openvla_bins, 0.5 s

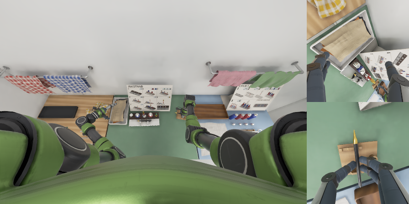R 289 118 1033, 2 34 94, 19 -93 33, 5, tips 0 -11 146, 12 11 147, -12 11 147. L -368 79 895, 32 -3 95, 53 -82 -21, 126, tips 0 75 145, 12 -74 147, -12 -74 147. Base. Head 0 63. Camera 1019, 0 -46 -89

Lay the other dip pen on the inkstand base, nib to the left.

69 155 104 147 122 112 0 128 128 128 128 128 128 128 128 128 128 128 128 128 128 128 255 128 128 128 128 128 128 128 128 128 128 128 128 128 128
